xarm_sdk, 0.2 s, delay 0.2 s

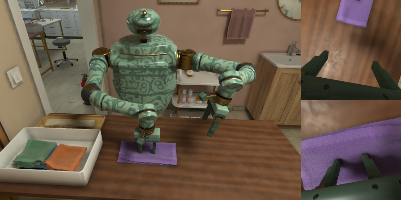R 497 46 21, -1 1 -100, -1 -100 -1, 50. L 483 301 170, 0 -26 -97, -100 -1 0, 100. Base. Camera 1153 99 686, -86 -5 -51, -6 100 0
right.set_servo_cartesian([496.5, 46.5, 20.7, -179.7, 0.6, -0.5])
right.set_gripper_position(389)
left.set_servo_cartesian([482.9, 301.3, 170.4, 179.9, -15.2, -89.5])
left.set_gripper_position(773)
base.move(0.0, 0.0, 0.0)

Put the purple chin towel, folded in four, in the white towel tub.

right.set_servo_cartesian([496.6, 46.4, 20.2, -179.6, 0.6, -0.5])
right.set_gripper_position(335)
left.set_servo_cartesian([482.9, 301.2, 170.3, 179.9, -15.1, -89.5])
base.move(0.0, -0.1, 0.0)
